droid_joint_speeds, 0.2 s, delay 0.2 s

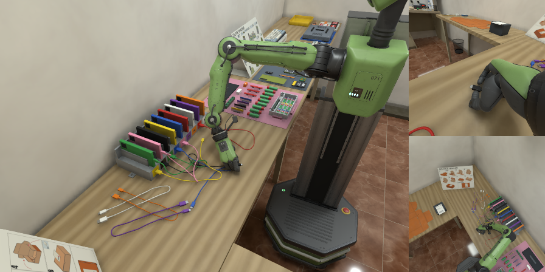R joints -54 102 97 30 95, 359 -363 -5, -20 38 -90, 89 46 0, 11, tips 18 28 106, 18 65 107, 6 44 74, -10 40 66. Torso joints 634. Base. Camera 1108 -133 789, -69 -36 -63, -44 90 -2

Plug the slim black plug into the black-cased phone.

[0.00, 0.00, -0.01, 0.01, 0.00, 1.00, 0.005, 0.061, -0.034, 0.011, -0.055, -0.034, 0.000, 0.000, -0.005, 0.000, 0.000, -0.005, 0.000, 0.000, 0.000, 0.00]
